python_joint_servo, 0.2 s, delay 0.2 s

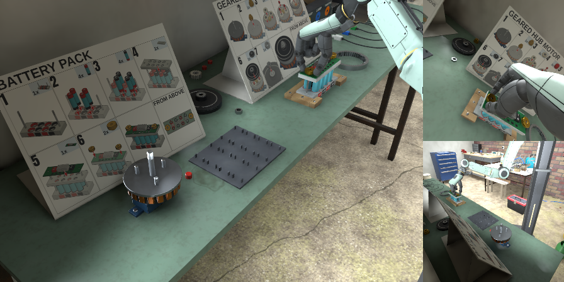R joints -20 13 96 23 -80 -36, 562 277 100, 0 0 -100, 52 85 0, 10, tips 20 36 149, 21 78 150, 9 53 80, -13 50 71. Torso joints 745. Base. Camera -537 393 642, 79 12 -60, 14 -99 -1
arm.servo_j([-0.355, 0.229, 1.680, 0.393, -1.388, -0.636])
arm.gripper.move(0.010)
arm.move_thumb(0.020, 0.036, 0.149)
arm.move_index(0.021, 0.078, 0.150)
arm.move_middle(0.009, 0.053, 0.080)
arm.move_ring(-0.013, 0.050, 0.071)
torso.move(0.745)
base.move(0.000, 0.000, 0.000)

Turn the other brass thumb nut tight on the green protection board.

arm.gripper.move(0.016)
arm.move_thumb(0.019, 0.032, 0.149)
arm.move_index(0.022, 0.082, 0.150)
arm.move_middle(0.009, 0.053, 0.083)
arm.move_ring(-0.013, 0.050, 0.074)
